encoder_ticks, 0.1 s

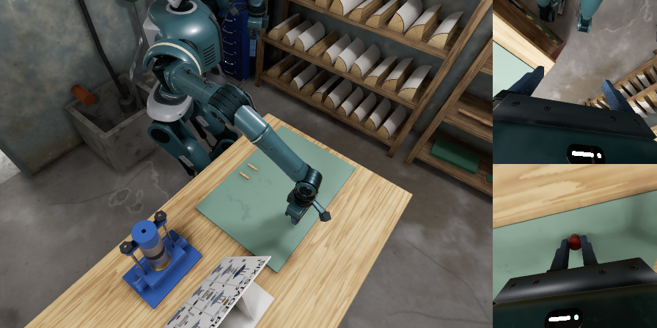R joints -67 140 9 62 -31 51 15, 511 -501 37, 0 -1 -100, -49 -87 1, 23. L joints 110 36 -78 130 -62 97 -82, 271 98 273, 0 0 -100, 0 100 0, 110. Torso joints 388. Base. Camera 401 -994 937, -8 60 -79, 99 16 2
1291,3638,2147,2756,1699,2629,2213,23,3301,2454,1159,3532,1342,3147,1116,110,388,0,0,2048

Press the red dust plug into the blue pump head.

1299,3637,2144,2760,1698,2633,2215,0,3301,2454,1159,3532,1342,3147,1116,110,388,0,0,2048
